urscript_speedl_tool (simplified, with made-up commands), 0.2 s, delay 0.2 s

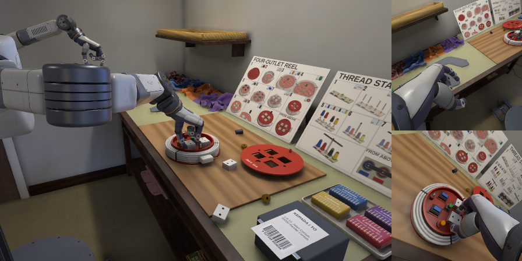R -20 368 761, 0 100 -1, 90 0 43, 12, tips 16 28 124, 16 67 125, 7 45 62, -10 43 56, -22 42 51. L -480 195 1263, 10 93 -36, -95 -2 -32, 27, tips 15 -14 124, 21 -77 125, 6 -34 76, -9 -32 67, -20 -34 61. Base. Camera 1225, 0 39 92, 100 0 0

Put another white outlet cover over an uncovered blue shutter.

right: speedl(in_tool([0.000, 0.000, 0.000, 0.00, 0.00, 0.00]), a=5)
right: rq_move(219)
right: set_thumb([-0.005, -0.056, 0.010])
right: set_index([-0.005, 0.055, 0.010])
right: set_middle([0.000, 0.000, 0.000])
right: set_ring([0.000, 0.000, 0.000])
right: set_little([0.000, 0.000, 0.000])
left: speedl(in_tool([0.000, 0.000, 0.000, 0.00, 0.00, 0.00]), a=5)
left: rq_move(184)
left: set_thumb([0.000, 0.000, 0.000])
left: set_index([0.000, 0.000, 0.000])
left: set_middle([0.000, 0.000, 0.000])
left: set_ring([0.000, 0.000, 0.000])
left: set_little([0.000, 0.000, 0.000])
set_base([0.000, 0.000, 0.00])
